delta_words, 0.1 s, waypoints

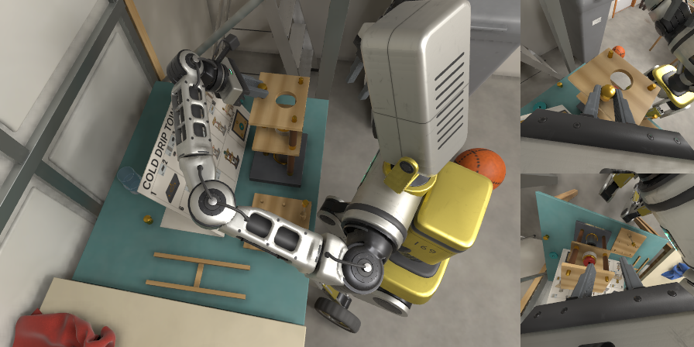R 194 573 509, -28 95 -11, 38 0 -92, 44. L -29 626 556, 71 64 29, 37 0 -93, 24. Base. Camera 971, -4 89 45, 100 5 0

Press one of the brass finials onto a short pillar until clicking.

R left 1 L down 6 tipaway 0 close 10 B499500500
